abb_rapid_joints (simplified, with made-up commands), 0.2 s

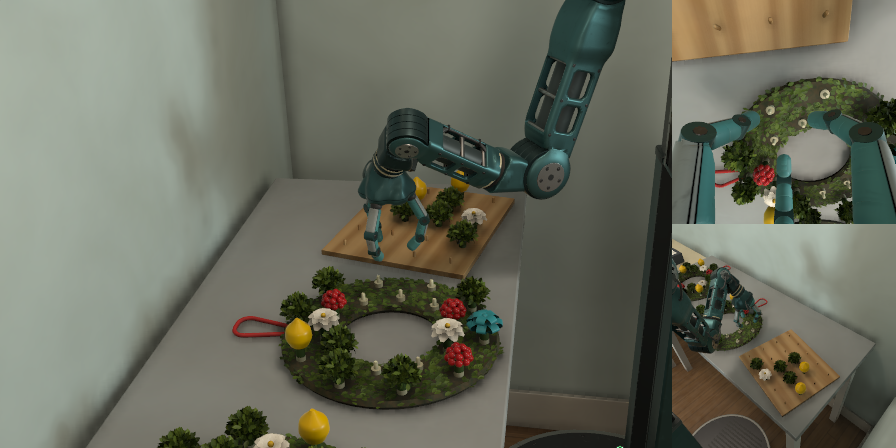R joints -25 11 111 -42 -109 -118, 426 86 959, 0 0 -100, -56 83 0, 62, tips 0 -40 153, 34 20 152, -34 20 152. Torso joints 775. Base. Camera 331 1445 1695, 12 -88 -45, -99 -10 -7
MoveAbsJ [-25.1,10.7,111.3,-41.8,-108.6,-117.9], v10, fine, tool0;
g_MoveTo 61.8;
Set_thumb [0.0,-39.5,152.7];
Set_index [33.8,19.5,152.1];
Set_middle [-33.8,19.5,152.0];
Set_torso [774.8];
Set_base [0.0,0.0,0.0];

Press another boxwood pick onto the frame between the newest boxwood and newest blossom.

MoveAbsJ [-18.6,5.8,118.0,-41.9,-109.0,-120.3], v300, fine, tool0;
g_MoveTo 62.0;
Set_index [33.7,19.3,152.0];
Set_middle [-33.5,19.2,152.0];
Set_base [-0.1,0.0,0.0];
